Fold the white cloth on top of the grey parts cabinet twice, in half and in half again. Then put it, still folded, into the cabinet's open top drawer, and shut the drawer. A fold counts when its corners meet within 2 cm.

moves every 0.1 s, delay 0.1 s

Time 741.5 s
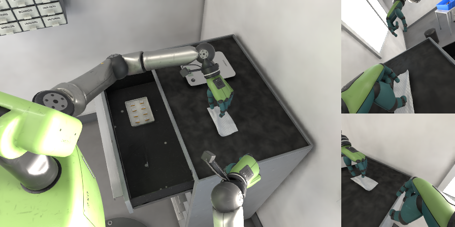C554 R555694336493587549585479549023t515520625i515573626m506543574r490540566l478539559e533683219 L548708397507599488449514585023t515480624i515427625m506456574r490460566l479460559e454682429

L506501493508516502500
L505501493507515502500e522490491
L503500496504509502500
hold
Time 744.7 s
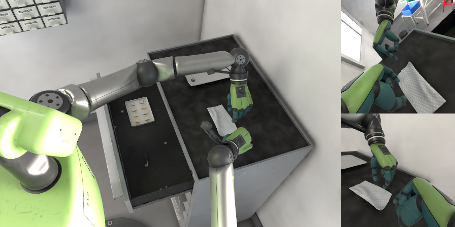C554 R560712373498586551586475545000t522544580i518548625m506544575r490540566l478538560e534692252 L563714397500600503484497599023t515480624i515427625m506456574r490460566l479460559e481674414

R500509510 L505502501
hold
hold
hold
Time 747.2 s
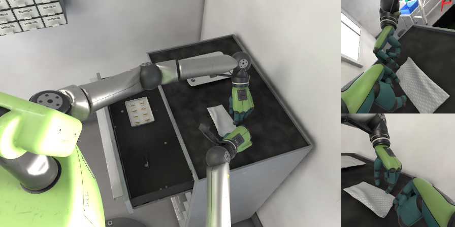C554 R564717378507583556583464543000t522544580i518548625m506544575r490540566l478538560e530698257 L565719397501600503486497599023t515480624i515427626m506456574r490460566l479460559e484674410

R495504500e500500499
R497506501
R500505500 Li500499500
R500505500
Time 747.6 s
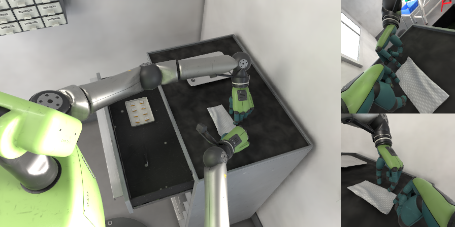C554 R562719378507583556583464543000t522544580i518548625m506544575r490540566l478538560e530698257 L565719397501600503486497599023t515480624i515427625m506456574r490460566l479460559e484674410

hold
Li500499501
Ri499500500
hold
L500502500
hold
R502501500
R503501501
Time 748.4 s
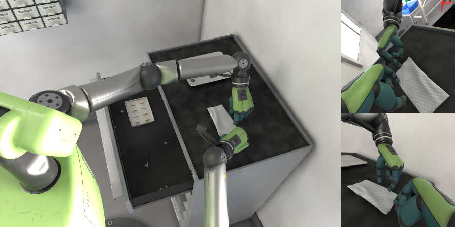C554 R562719378507583556583464543000t522544580i517548625m506544575r490540566l478538560e529699257 L565719397501600503486497599023t515480624i515427625m506456574r490460566l479460559e484674410

R504501501
R505501502
R506501503
hold
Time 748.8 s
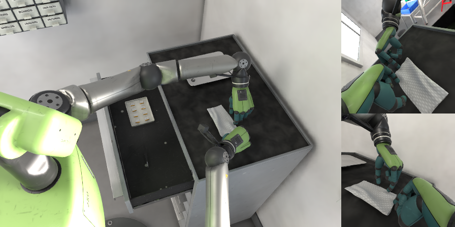C554 R564719379507583556583464543000t522544580i517547624m506544575r490540566l478538560e530698257 L565719397501600503486497599023t515480624i515427625m506456574r490460566l479460559e484674410

R501501501
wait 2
R498501500
R496501499
R495501498
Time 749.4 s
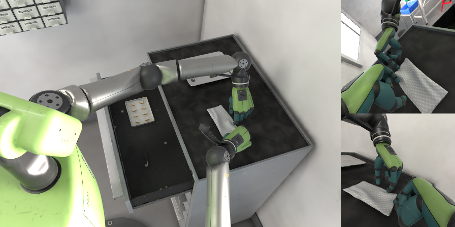C554 R564719379507583556583464543000t522544580i517548625m506544575r490540566l478538560e530698258 L565719397501600503486497599023t515480624i515427625m506456574r490460566l479460559e484674410

R495500498
R497498498
R498495498
R497488496 L500498499
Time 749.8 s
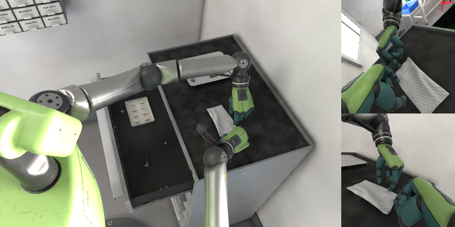C554 R562719378507583555583464543000t522544580i517549625m506544575r490540566l478538560e529699257 L565719397501600503486497599023t515480624i515427625m506456574r490460566l479460559e484674410

R493483492500500499500 L500494498
R485484490501501496500 L502492495
R477488491503501492500e496508490 L503492491i500501500
R473496495503501490500e492513494 L504496488
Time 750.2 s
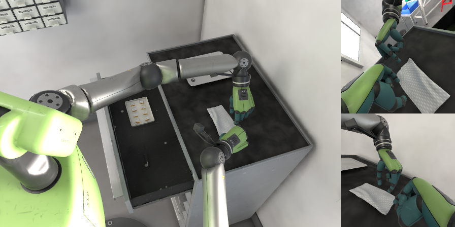C554 R558713375509582556582462542000t522544580i517548625m506544575r490540566l478538560e530699254 L565717396500600503486497599023t515480624i515426626m506456574r490460566l479460559e484674410

R472503499502501491500e489517499 L504499488
R478507505502500495500e490514504 L503501493
R487509507501500498500
R495507504 L500500500
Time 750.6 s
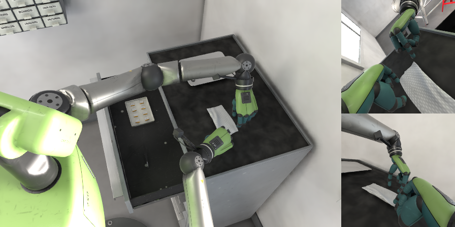C554 R548713375520578559577450540000t522544580i517548625m506544575r490540566l478538560e526705253 L567716392500600503486497599023t515480624i515427626m506456574r490460566l479460559e485674409

hold
hold
hold
R501503502 L500504500
